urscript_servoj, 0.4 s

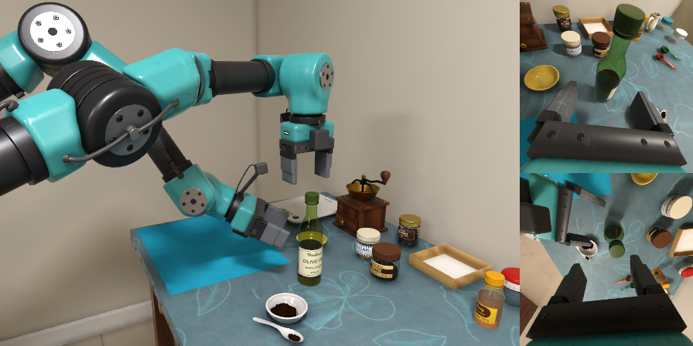R joints -22 73 26 -19 89 113, 817 -5 255, 0 -1 -100, 100 2 0, 70. L joints -11 56 99 -18 -31 -11, 786 38 124, 76 -49 -43, -54 -84 1, 84. Camera 372 -608 481, 47 83 -29, 87 -49 0
servoj([-0.3920, 1.2737, 0.4566, -0.3319, 1.5549, 1.9724]) # right
rq_move(65) # right
servoj([-0.1979, 0.9690, 1.7351, -0.3089, -0.5415, -0.1928]) # left
rq_move(26) # left

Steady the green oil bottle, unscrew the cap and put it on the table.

servoj([-0.3918, 1.2730, 0.4580, -0.3320, 1.5540, 1.9719]) # right
servoj([-0.2160, 1.0635, 1.5820, -0.3112, -0.4827, -0.1716]) # left
rq_move(27) # left
